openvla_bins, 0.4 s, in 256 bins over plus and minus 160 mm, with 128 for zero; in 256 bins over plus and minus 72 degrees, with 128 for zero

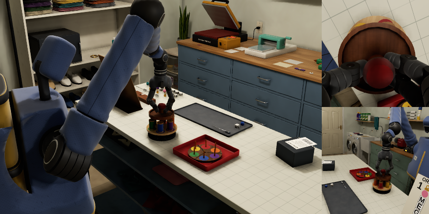R 1 7 1943, 2 93 38, 99 -8 15, 18, tips 0 -20 175, 15 22 177, -15 19 177. Camera 899, -2 -92 -38

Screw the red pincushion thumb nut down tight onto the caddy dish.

128 131 130 128 137 132 6 128 128 128 128 128 128 128 128 128
